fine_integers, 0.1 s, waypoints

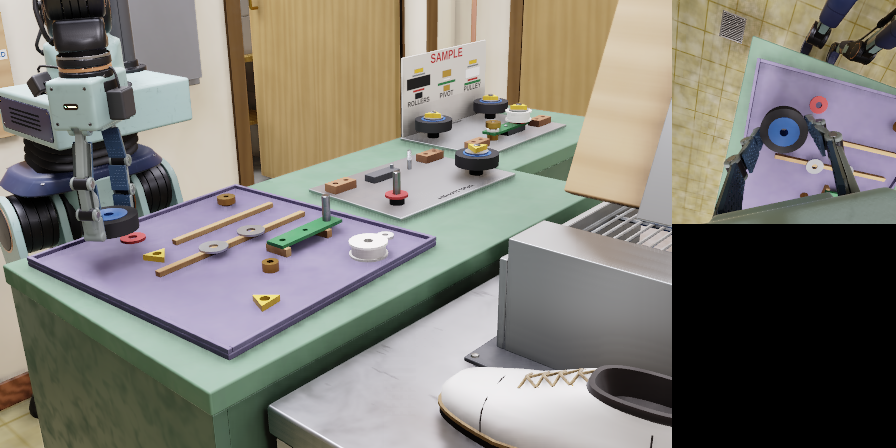R 428 -202 73, 1 0 -100, -55 83 0, 71. Base. Camera 1318 -659 417, -67 65 -36, 71 71 -4
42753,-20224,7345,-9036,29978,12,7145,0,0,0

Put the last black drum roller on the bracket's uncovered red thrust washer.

43385,-18286,9244,-9331,29928,-31,6206,-39,-23,0
